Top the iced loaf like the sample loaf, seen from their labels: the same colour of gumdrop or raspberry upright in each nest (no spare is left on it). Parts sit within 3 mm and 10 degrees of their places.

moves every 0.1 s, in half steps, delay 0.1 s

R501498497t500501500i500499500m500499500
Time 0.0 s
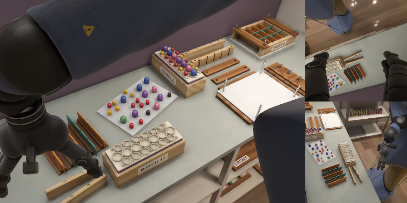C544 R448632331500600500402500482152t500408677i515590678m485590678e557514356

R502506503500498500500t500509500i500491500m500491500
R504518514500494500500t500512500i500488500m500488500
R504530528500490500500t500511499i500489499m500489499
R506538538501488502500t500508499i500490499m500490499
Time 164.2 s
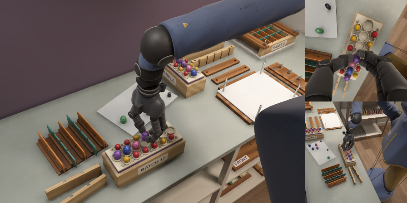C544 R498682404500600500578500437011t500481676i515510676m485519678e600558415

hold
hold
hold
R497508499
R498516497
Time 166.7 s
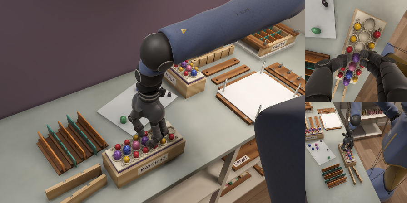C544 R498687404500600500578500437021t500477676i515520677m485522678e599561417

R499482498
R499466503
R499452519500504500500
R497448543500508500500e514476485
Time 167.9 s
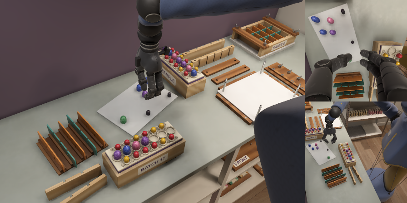C544 R497676453500600498550499413022t500477676i515521678m485522678e600561418

R497534610504526500500
R498546596503524501500e462548522
R499552574503520501500e465548520
R498554552504514500500e473552520
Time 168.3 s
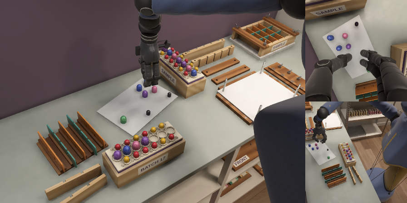C544 R497685477500600498532498405022t500477676i515521678m485522678e591571422

R498552533504510500500e480546518
R498544517e487536514
R499532505
R498520501
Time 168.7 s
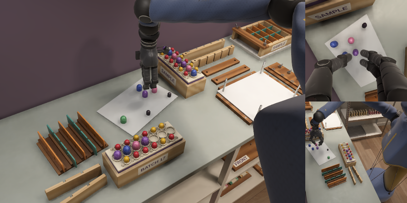C544 R497695484500600499527499404022t500477676i515521678m485522678e588579425

hold
hold
R498498497
hold
hold
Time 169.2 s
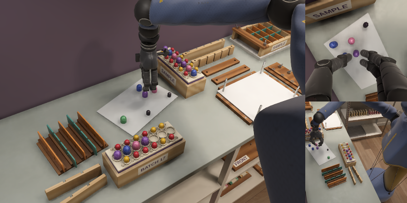C544 R497698484500600500527500404022t500477676i515521678m485522678e588581426

hold
R500510496t500498500i500502500m500501500
R500522496
R501530497i500502500
R499530498m500501500
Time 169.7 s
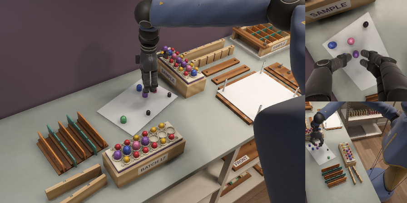C544 R497701484500600500527500404024t500476676i515522678m485523678e588583427

R499524498
R498518497
R500514496
R499508498
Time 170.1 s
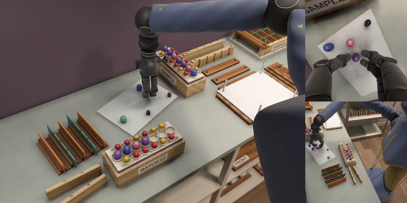C544 R497706484500600500527500404025t500475676i515523678m485523678e588586428

R499502498
hold
hold
hold
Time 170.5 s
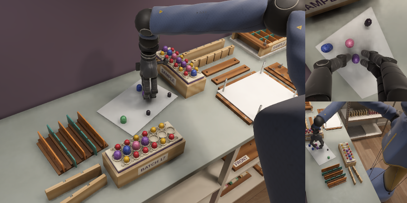C544 R497708484500600500527500404026t500475676i515523678m485523678e588587428

hold
R499496498t500507500i500492500m500491500
R499494498t500501500i500499500m500499500
Rt500504499i500497499m500496499
Rt500499500i500495500m500499500
Ri500496500m500499500
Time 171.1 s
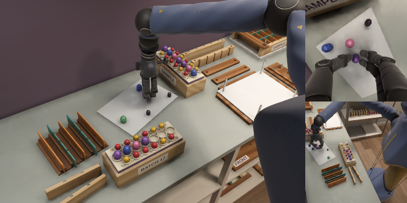C544 R497708484499600500527500404019t500478676i515520678m485520678e588587428

Ri500496501m500501501
Ri500501500m500499500
Rt500503499i500498499m500496499
Rt500506498i500496498m500494498
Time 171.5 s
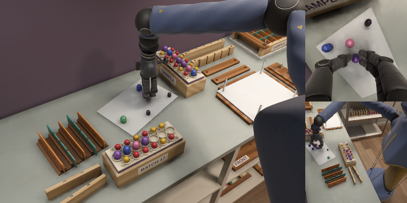C544 R497708484499600500527500404017t500478676i515516678m485520678e588587428

Rt500504501i500497501m500495500
Rt500501500i500500501m500498499
Rt500502499i500499499m500496498
Rt500503498m500495498
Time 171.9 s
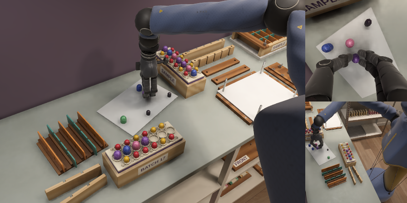C544 R497708484499600500527500404013t500480677i515514678m485518679e588587428

Rt500506498i500497498m500494498
Ri500498500m500494499
hold
R498494497t500504499
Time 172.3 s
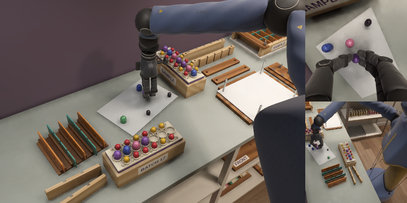C544 R497708484499600500527500404011t500481676i515511676m485518678e588587428

R498488497i500499500
R499478498m500493498
R500464496
R498442489499498498500
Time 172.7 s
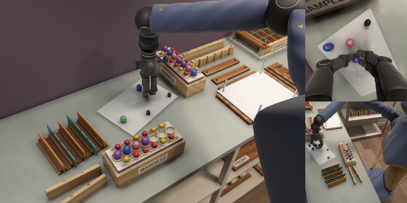C544 R497706484499600500527500404011t500481676i515510677m485518679e588586428

R500424479499492498500
R502412455500486500500e517440477
R506410430500478500500
R508420405500474500500
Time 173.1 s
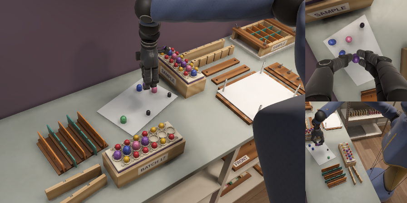C544 R498691479500600500532500405011t500481676i515510676m485517679e591575424

R510440388499472498500
R510460381497470499500
R510476377497468499500e536466482
R510486374497468499500e531470482
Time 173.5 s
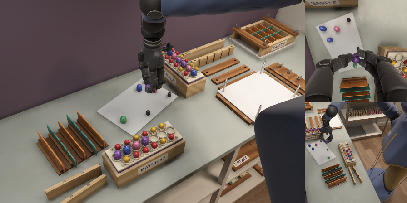C544 R500678459500600501549501413011t500481676i515510676m485517679e601563418

R508492373497470499500e527480487
R509496379497474499500e521486492
R510500388497476499500e515490494
R507504404497480499500e510496497
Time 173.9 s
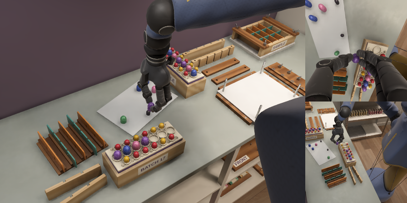C544 R503675429500600501570501428011t500481676i515510676m485517679e608556414

R504510419497484499500e505502501
R503520441497490499500e500510507
R502528460e497518511
R500526479
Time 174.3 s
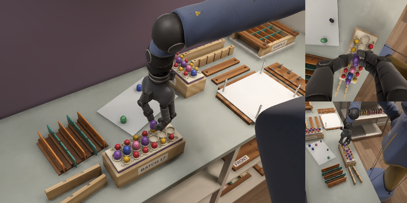C544 R505677413500600501578501437011t500481676i515510676m485517679e608555413

R499516491
R500508496
hold
hold
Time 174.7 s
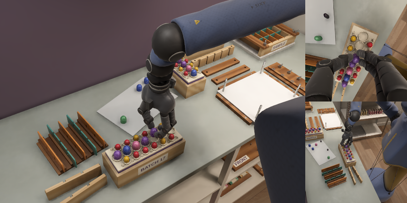C544 R505682409500600500578500437011t500481676i515510676m485517679e608557415

hold
hold
R498506497
R499514494
R500516496
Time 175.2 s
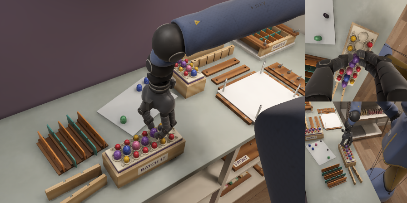C544 R505683409500600500578500437011t500481676i515510676m485517679e608558415

R499512498
R498508497
R498506497
hold
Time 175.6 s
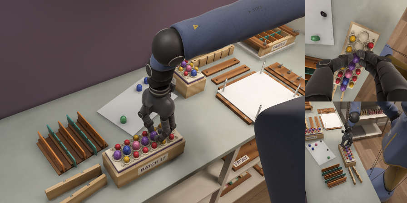C544 R505686409500600500578500437011t500481676i515510676m485517679e607560417

hold
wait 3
Rt500502500m500496499
Rt500501500m500499500
Rt500499500i500502500m500502500
